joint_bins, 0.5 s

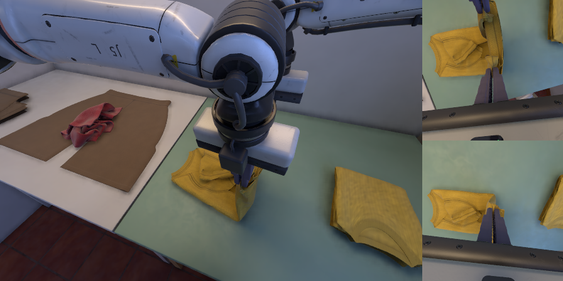R joints 126 18 -122 86 -54 81 78, 472 -110 964, -5 -7 -100, -40 -91 8, 4. L joints 111 11 -89 113 -80 81 79, 339 -50 964, 17 -14 -98, -41 -91 6, 4. Torso joints 290. Base. Head 3 45. Camera 151 4 1261, 71 4 -71, 5 -100 0

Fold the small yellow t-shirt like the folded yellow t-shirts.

130 133 127 133 127 127 130 0 127 124 128 125 128 128 125 11 128 128 128 129 128 128
